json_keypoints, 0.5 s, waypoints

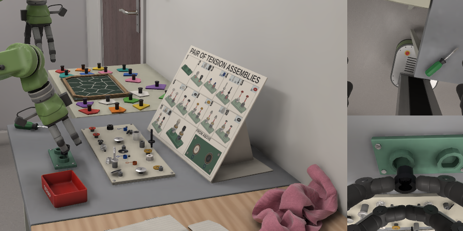R 410 -189 44, 41 2 -91, -5 100 0, 18, tips 18 -17 131, 18 18 131, -18 6 131, -18 -6 131. L 368 198 201, 0 0 -100, 20 -98 0, 126, tips 18 74 147, 18 -74 147, -18 -74 147, -18 74 147. Base. Camera 261 -1535 587, 28 90 -32, 96 -29 2
{"right": {"points": [360.5, -191.4, 153.1, 410.6, -208.1, 43.7, 408.7, -169.7, 43.7], "thumb": [18.4, -16.5, 130.8], "index": [18.4, 17.9, 130.9], "middle": [-18.4, 5.6, 131.0], "ring": [-18.4, -5.6, 131.0]}, "left": {"points": [368.8, 197.6, 321.5, 383.1, 126.2, 201.4, 353.4, 269.3, 201.6], "thumb": [18.4, 74.0, 146.6], "index": [18.4, -74.1, 146.5], "middle": [-18.4, -74.1, 146.5], "ring": [-18.4, 74.1, 146.5]}, "base": [0.0, 0.0, 0.000]}

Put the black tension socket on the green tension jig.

{"right": {"points": [356.1, -194.6, 150.8, 407.3, -204.0, 42.0, 406.2, -180.1, 42.0], "thumb": [18.4, -10.3, 127.6], "index": [18.4, 8.1, 126.6], "middle": [-18.4, -4.1, 125.6], "ring": [-18.4, 4.1, 125.6]}, "left": {"points": [369.4, 197.7, 321.3, 383.6, 126.3, 201.1, 354.0, 269.3, 201.4]}, "base": [-0.1, -0.1, 0.000]}
